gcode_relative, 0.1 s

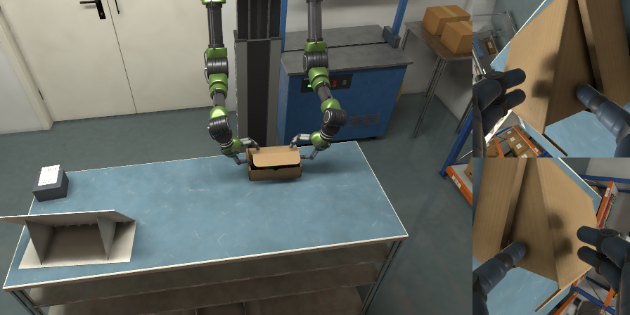R 556 -102 924, -23 76 -61, -37 51 77, 52, tips 0 -35 146, 12 34 147, -12 34 147. L 555 102 923, -22 -76 -61, 36 51 -78, 52, tips 0 35 145, 12 -34 146, -12 -34 146. Base. Camera 1755 -231 2055, -72 4 -69, 8 100 -3

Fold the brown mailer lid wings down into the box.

T1 G91 G1 X0.7 Y-1.9 Z4.6 A-1.8 B-2.2 C2.8 S51.7
T2 G91 G1 X0.0 Y0.0 Z0.0 A0.0 B0.0 C0.0 S51.2
